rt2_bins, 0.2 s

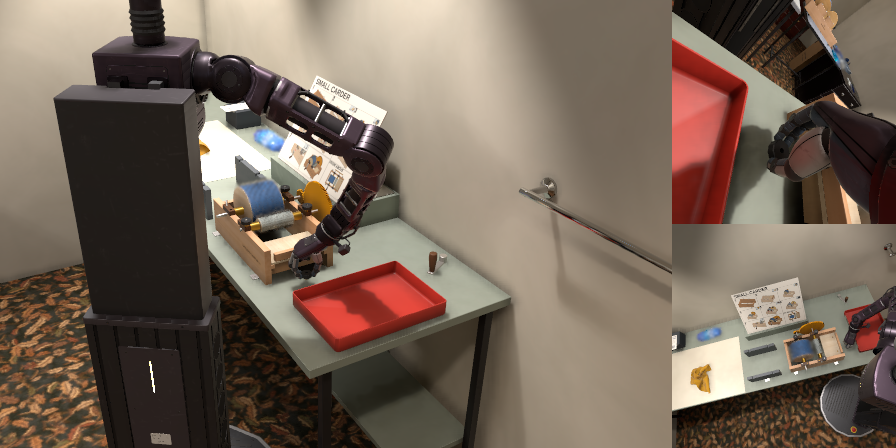R 194 -292 41, 18 2 -98, -13 99 0, 21, tips 13 22 104, 20 55 105, 6 56 105, -8 34 51, -18 33 46. Base. Camera -1276 -477 963, 88 7 -47, 8 -100 1

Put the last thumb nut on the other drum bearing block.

0 127 117 163 128 128 126 236 128 128 128 128 128 128 128 128 128 128 128 127 128 128 126 128 128 128
